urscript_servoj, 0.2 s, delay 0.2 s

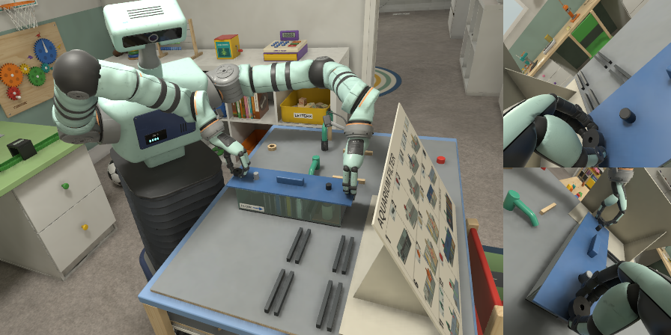R joints 146 32 -102 122 92 -70 128, 424 87 859, -1 0 -100, 93 37 -1, 19, tips 12 23 104, 21 54 105, 5 54 105. L joints 93 74 -64 82 124 -68 -2, 664 257 858, 0 0 -100, -67 74 0, 18, tips 14 -23 104, 20 -54 105, 4 -55 105. Torso joints 97. Base. Camera 1160 -258 1364, -75 40 -52, 52 84 -11
servoj([2.5525, 0.5515, -1.7871, 2.1280, 1.5983, -1.2164, 2.2364]) # right
rq_move(196) # right
set_thumb([0.012, 0.023, 0.104]) # right
set_index([0.021, 0.054, 0.105]) # right
set_middle([0.005, 0.054, 0.105]) # right
servoj([1.6160, 1.2847, -1.1095, 1.4351, 2.1677, -1.1846, -0.0391]) # left
rq_move(197) # left
set_thumb([0.014, -0.023, 0.104]) # left
set_index([0.020, -0.054, 0.105]) # left
set_middle([0.004, -0.055, 0.105]) # left
set_torso([0.097])
set_base([0.000, 0.000, 0.0000])

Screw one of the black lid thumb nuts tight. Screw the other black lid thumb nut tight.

servoj([2.5569, 0.5439, -1.7860, 2.1219, 1.6087, -1.2230, 2.2362]) # right
rq_move(243) # right
set_thumb([0.015, 0.039, 0.100]) # right
set_index([0.019, 0.047, 0.103]) # right
set_middle([0.005, 0.047, 0.103]) # right
servoj([1.6157, 1.2883, -1.1084, 1.4370, 2.1716, -1.1873, -0.0368]) # left
rq_move(244) # left
set_thumb([0.013, -0.038, 0.099]) # left
set_index([0.019, -0.046, 0.103]) # left
set_middle([0.005, -0.047, 0.102]) # left
set_base([0.000, 0.000, 0.0003])
